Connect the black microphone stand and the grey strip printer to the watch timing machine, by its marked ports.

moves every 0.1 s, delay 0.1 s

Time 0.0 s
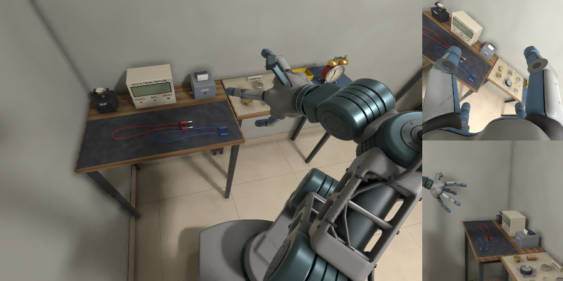C552 R537577358474550583596514522160t500407658i593500658m500593658r407500658e534573253

hold
B500500503
B500500512
B500500525
R499500500 B500500538
B500500548
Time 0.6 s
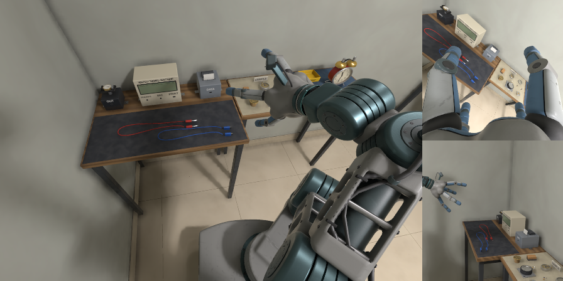C552 R537577358473550583596514522160t500407658i593500658m500593658r407500658e534573253

B500500557
B500500564
B500500569
R499500500 B500500573
B500500575
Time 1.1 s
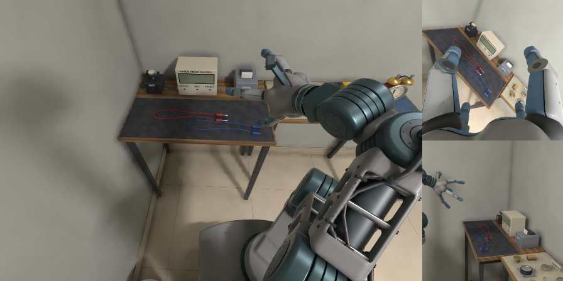C552 R537577358474550583596514522160t500407658i593500658m500593658r407500658e534573253

B500500575
B500500572
B500500568
B500500561
B500500553
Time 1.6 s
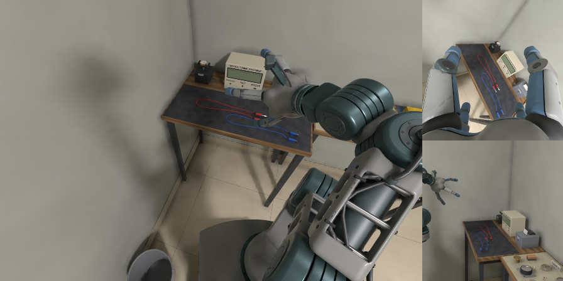C552 R537577358474550583596514522160t500407658i593500658m500593658r407500658e534573253

B500500544
R501500500 B500500533
B500500521
B500500509
R501500500 B505500502
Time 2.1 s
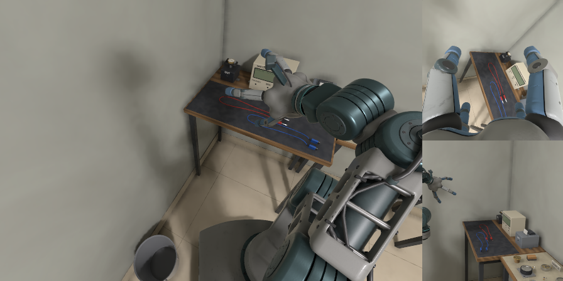C552 R537577358474550583596514522160t500407658i593500658m500593658r407500658e534573253

B516500500
B529500500
B540500500
B549500501
B556500501
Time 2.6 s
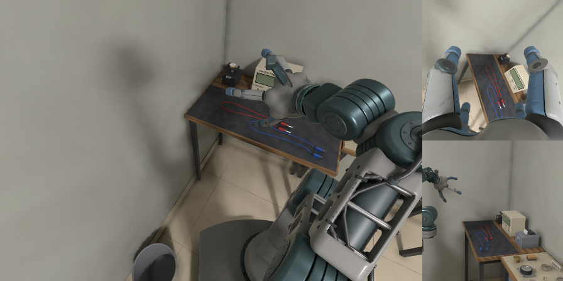C552 R537577358474550583596514522160t500407658i593500658m500593658r407500658e534573250

B560500502
B561500502
B559500502
B555500501
B547500501
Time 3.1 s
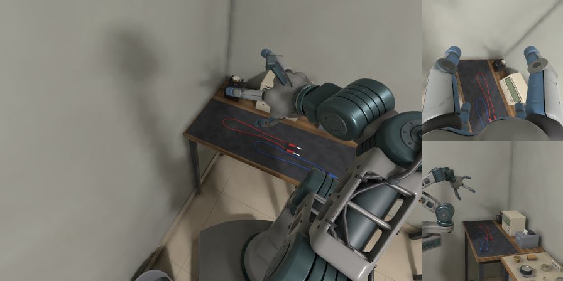C552 R537577358474550583596514522160t500407658i593500658m500593658r407500658e534573250

B537500501
B526500501
B513500501
hold
hold
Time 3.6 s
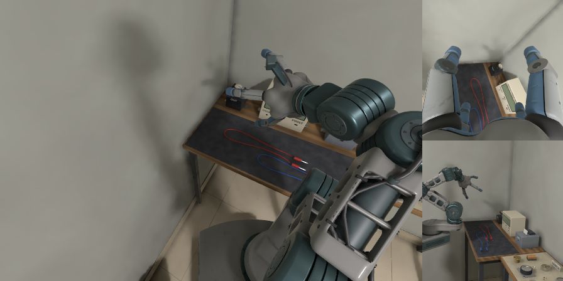C552 R537577358474550582596514522160t500407658i593500658m500593658r407500658e534573252

hold
hold
hold
hold
R503498504500502501500
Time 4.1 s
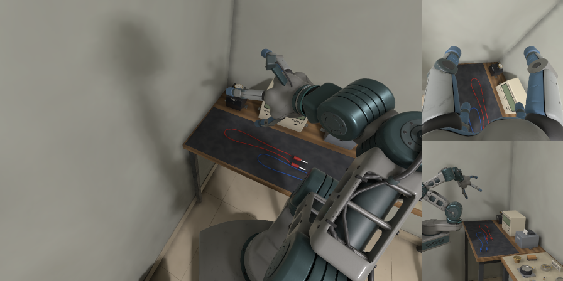C552 R537577358474550583596514522160t500407658i593500658m500593658r407500658e534573253

R508496510500504501500t500506500i494500500m500494500r506500500
R514494518499506502500t500512500i488500500m500488500r512500500
R520492525498509504500t500512500
R527492531498512505500t500511499i489500499m500489499r511500499
R531493534498514504500t500511500i489500500m500489500r511500500
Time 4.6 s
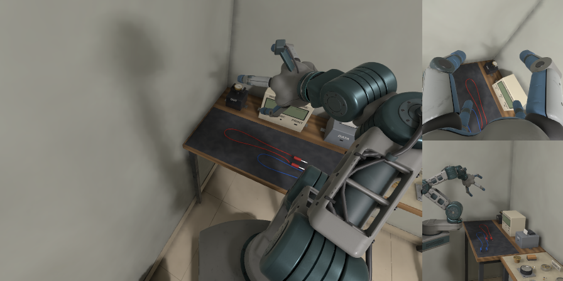C552 R545574367481551584598519511145t500419658i582500658m500582658r418500658e533568258

R533496535497516504500t500511500i489500500m500489500r511500500
R534500534496517504500t500512500i488500500m500488500r512500500
R535504531495517503500t500511500i489500500m500489500r511500500
R535507528494517503500t500512500i489500500m500489500r511500500
R533511525494517503500t500512500i489500500m500489500r511500500
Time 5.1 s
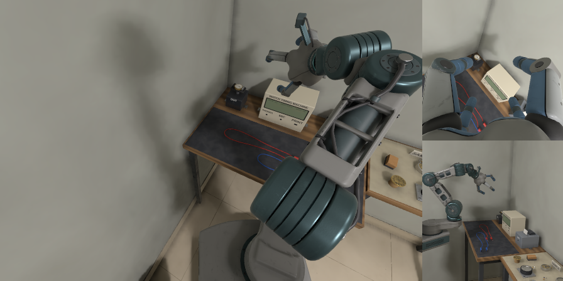C552 R563574385501557582595526481112t500436658i566500658m500566658r434500658e530557274

R532514521493516502500t500512500i489500500m500489500r511500500
R529516517493516501500t500512500i489500500m500488500r512500500
R527518513492516500500t500512500i488500500m500488500r512500500
R523520509492515500500t500512500i488500500m500488500r512500500
R521521506491515500500t500512500i488500500m500488500r512500500
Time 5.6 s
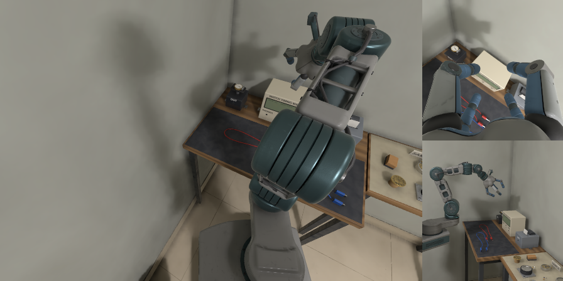C552 R580583394521568570584524451077t500454658i551500658m500550658r450500658e530548287

R520522503491515499500t500513500i487500500m500487500r513500500
R517523500490514499500t500513500i487500500m500487500r513500500
R515524496490514498500t500511500i487500500m500487500r513500500
R513524493490515498500t500506500i487500500m500488500r512500500
R510524491489514498500t500505498i492500497m500492497r508500497
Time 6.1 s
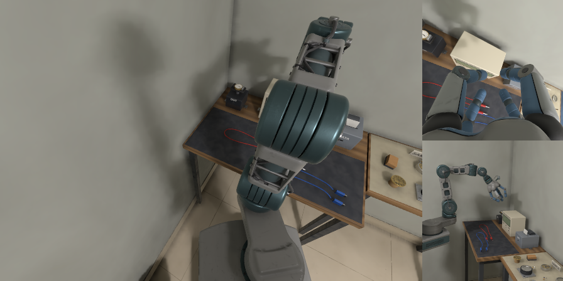C552 R590596394537579549568513428041t500473658i533500658m500532658r468500658e531544298

R508523488488514498500t500516493i476500489m500476489r524500489
R506523485488514497500t500505498i492500497m500492497r508500497
R503522482489513497500t500510496i483500493m500484493r516500493
R500520480488513496500t500491504i510500505m500510505r490500505
R499519478488513496500i510500505m500510505r490500505
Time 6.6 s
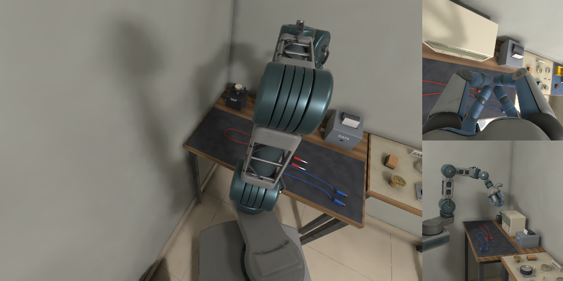C552 R594608385549585521548494413011t500484653i514500652m500514652r486500652e531543309

R495519476488513496500
R493517474487513496500
R491515472487513495500
R489513471488513495500
R486511469488513495500
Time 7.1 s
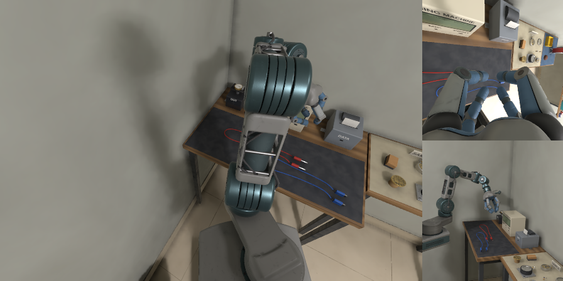C552 R591617370557582489525471408031t500475657i525500657m500525657r475500657e528545320

R484510469487512495500
R484508472488511495500
R486506475490510495500
R489504481493507496500
R493503489496504497500
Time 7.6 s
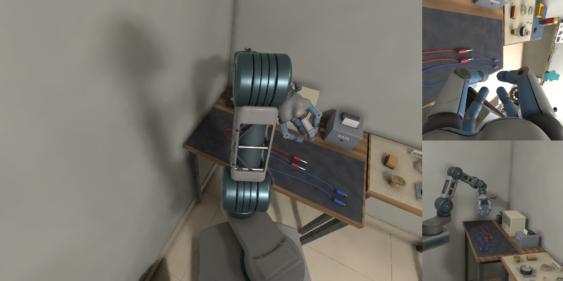C552 R583621355559571463503452413032t500475657i525500657m500525657r475500657e524548328

R497501495498502499500
R499501498
hold
hold
R501504501
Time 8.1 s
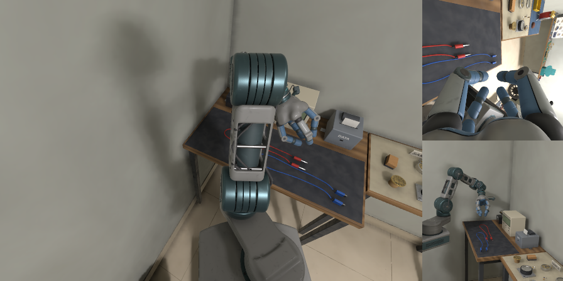C552 R582622353559570459500449414032t500475657i525500657m500525657r475500657e523549330

R502510503
R504518505
R506525508500501500500
R508532510
R509535510
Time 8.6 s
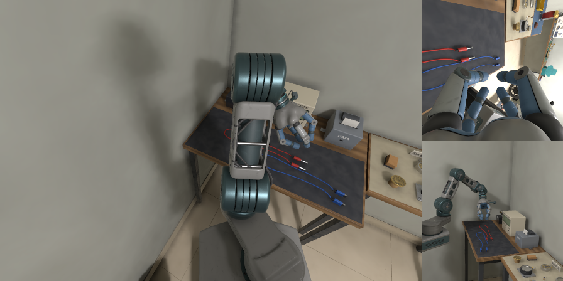C552 R584631355559569458499449414032t500475657i525500657m500525657r475500657e524551334

R508533509
R506528508
R505521506
R503513504
R501506502
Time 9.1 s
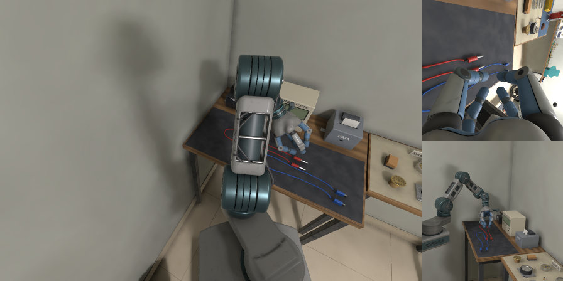C552 R587646359559569458499449414032t500475657i525500657m500525657r475500657e527558343

hold
hold
hold
R503506501499500500500
R506514503499500499500
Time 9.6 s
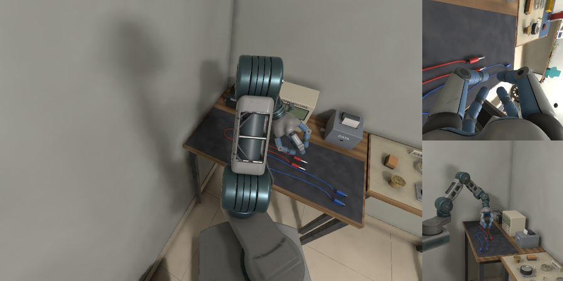C552 R587647360559569459499449414032t500475657i525500657m500525657r475500657e527558344

R509523506499500498500
R511529507498500497500
R512532507498500497500
R512530507499500497500
R508524504499499498500
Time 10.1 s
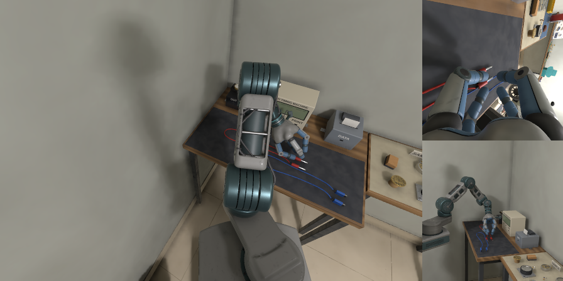C552 R593661363562565456497446416032t500475657i525500657m500525657r475500657e531568354

R505517501
R504511499
R502507498t500505500i496500500m500496500r504500500
R501505499
Rt500503501i495500500m500496500r503500501
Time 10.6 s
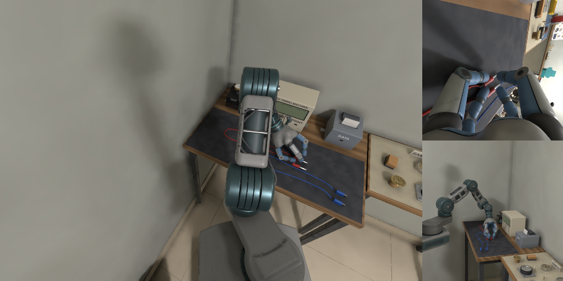C552 R595668364563564456496446416027t500479657i524500657m500524657r478500656e533574359

R501504500t500497501i495500500m500495500r502500501
R501505500i495500500r503500501
Ri496500500m500495500r503500501
R501506500t500501500i498500499m500498499r501500499
Rt500506498i491500496m500491496r509500496
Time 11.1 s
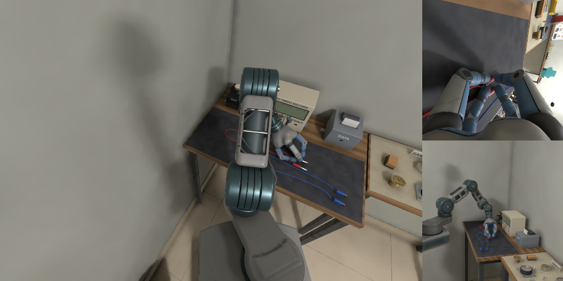C552 R595668364563564456496446416019t500480656i517500657m500518657r481500657e533574359

Rt500511495i485500491m500485491r516500491
Rt500512495i483500491m500484491r518500491
Ri488500493
Ri490500494
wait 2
R501503499
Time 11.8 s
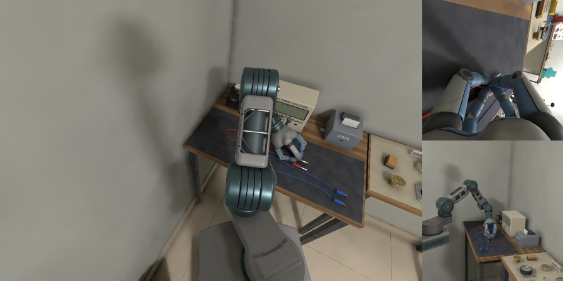C552 R595668364563564456496446416009t500482656i509500653m500510653r482500656e534574359

R501500499
R500493499500498501500
R500486499501495502500
R498481501502490504500t500507497i496500498m500496498r512500494
R497481502503487505500t500504499i501500501m500500501r507500497
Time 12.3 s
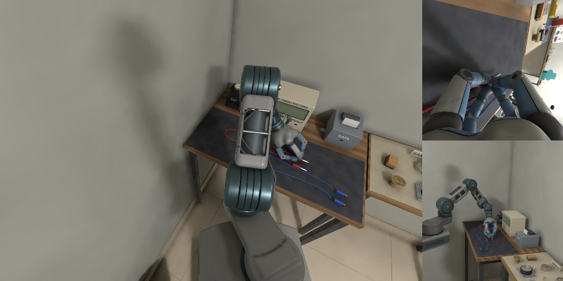C552 R595665363563566459501446416009t500482656i509500653m500510653r482500656e533571356

R495484503503486505500t500504498
R494488504502485505500
R493491506501483505500i499500499m500499499
R493492507501483505500t500506498i496500498m500496498r510500496
R492492507501483504500t500508497i494500497m500495497r512500495
